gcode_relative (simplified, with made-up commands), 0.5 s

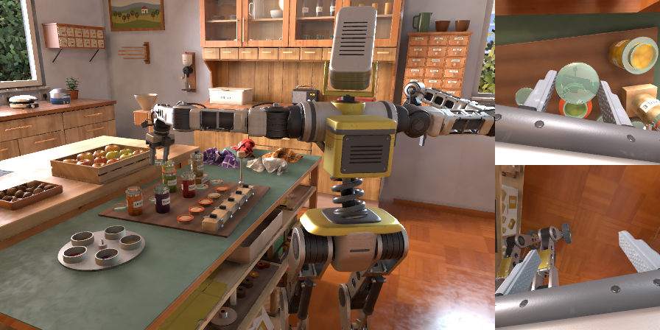R 295 -360 227, 0 0 -100, 0 -100 0, 110. L 454 633 137, 15 15 -98, 71 -71 0, 57. Base. Camera -1090 438 555, 95 -11 -28, -11 -99 1

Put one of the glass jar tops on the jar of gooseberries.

T2 G91 G1 X-27.7 Y-38.9 Z13.4 A0.0 B0.0 C0.0 S51.4
